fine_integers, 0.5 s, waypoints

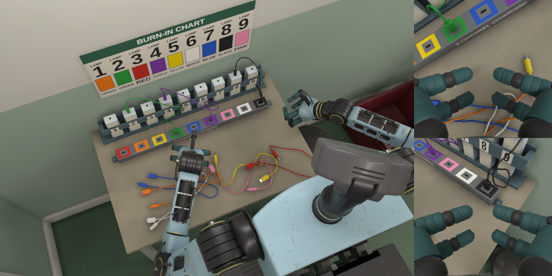R 488 -205 906, 64 46 -62, 61 -79 3, 22, tips 19 -19 109, 19 19 109, -19 19 109, -19 -19 109. L 456 185 889, 48 -13 -87, -48 -87 -14, 22, tips 19 19 109, 19 -19 109, -19 -19 109, -19 19 109. Base. Camera -32 303 2125, 39 -14 -91, -37 -93 -1
48765,-20549,90555,-24705,-8649,-12198,2176,1859,-1901,10934,1857,1895,10923,-1857,1880,10938,-1857,-1891,10935,45640,18457,88892,-29191,8106,-8021,2185,1857,1888,10902,1857,-1917,10908,-1857,-1905,10923,-1857,1897,10893,0,0,0

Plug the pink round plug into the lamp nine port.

36678,-15194,88125,-27002,-5381,-12012,2222,1859,-1962,10942,1857,1895,10930,-1857,1859,10947,-1857,-1889,10951,45560,13678,87145,-24619,20949,-4186,2176,1857,1889,10898,1857,-1923,10910,-1857,-1871,10940,-1857,1837,10914,3,-2,1
